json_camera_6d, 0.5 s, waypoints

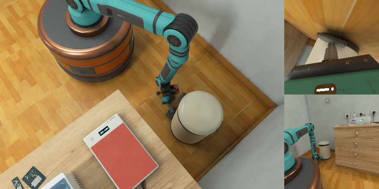R 210 112 1493, 31 91 27, 54 -41 74, 0. Camera 1491, -1 -36 -93
{"arm": {"position": [0.210, 0.112, 1.493], "rotation": [-0.781, 0.085, 0.619, 0.540, -0.407, 0.737], "gripper": 0.000}}

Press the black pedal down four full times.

{"arm": {"position": [0.210, 0.121, 1.517], "rotation": [-0.784, 0.078, 0.616, 0.537, -0.413, 0.735], "gripper": 0.000}}
